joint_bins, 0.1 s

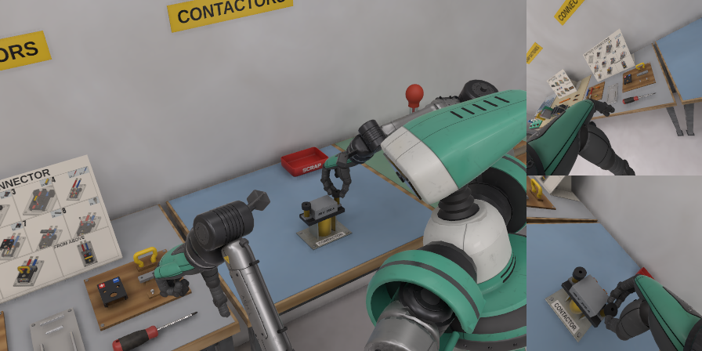R joints 149 64 -114 135 -104 81 -100, 478 -183 121, 1 -1 -100, 99 -16 1, 18, tips 15 30 124, 24 63 125, 6 64 124, -10 43 56, -22 41 51. L joints -54 86 125 108 97 -105 15, 390 444 300, 0 0 -100, -100 0 0, 96, tips 15 12 123, 23 -106 124, 6 -106 125, -10 -40 66, -21 -39 60. Torso joints 119. Base. Camera -110 856 896, 54 -67 -51, -81 -58 -9

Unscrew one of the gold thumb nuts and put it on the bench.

123 138 132 122 145 111 75 8 128 126 129 128 129 129 128 128 128 128 128 128 128 128 128 128 128 128 128 128 128 128 255 128 128 128 128 128 128 128 128 128 128 128 128 128 128 128 128 128 128 128
